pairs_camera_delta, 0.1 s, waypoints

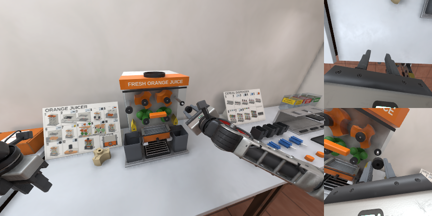R 125 10 493, -27 -35 90, 74 -67 -4, 31. L -367 233 316, -1 83 55, 100 -4 9, 42. Base. Camera 537, 0 -91 -42

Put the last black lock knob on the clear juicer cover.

R: position x=-10 y=-13 z=+5 rotation rx=+4.0 ry=+1.2 rz=-2.8 grip=-31 | L: position x=+0 y=+0 z=+0 | base forward=+0 left=+0 turn_left=+0.0
